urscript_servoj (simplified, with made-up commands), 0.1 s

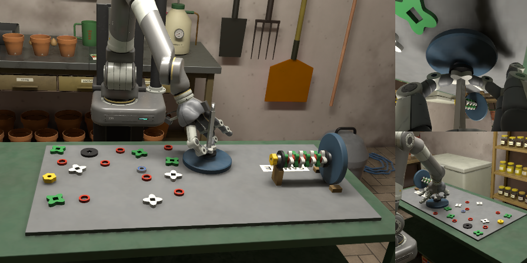R joints 2 11 25 121 27 29 -161, 544 280 62, 31 46 -83, -83 56 0, 31, tips 0 -29 158, 30 111 168, 0 26 161, -30 116 164. Torso joints 621. Base. Camera 1807 -28 713, -89 19 -41, 16 98 9
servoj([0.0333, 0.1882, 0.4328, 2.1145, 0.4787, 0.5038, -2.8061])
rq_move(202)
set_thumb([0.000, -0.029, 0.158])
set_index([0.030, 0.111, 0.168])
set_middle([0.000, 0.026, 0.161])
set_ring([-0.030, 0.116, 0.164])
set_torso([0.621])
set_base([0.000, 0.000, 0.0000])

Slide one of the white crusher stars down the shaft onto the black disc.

servoj([0.0346, 0.1936, 0.4349, 2.1166, 0.4852, 0.4957, -2.8089])
rq_move(206)
set_index([0.030, 0.113, 0.168])
set_middle([0.000, 0.025, 0.161])
set_ring([-0.030, 0.117, 0.164])
set_base([0.000, 0.000, -0.0002])
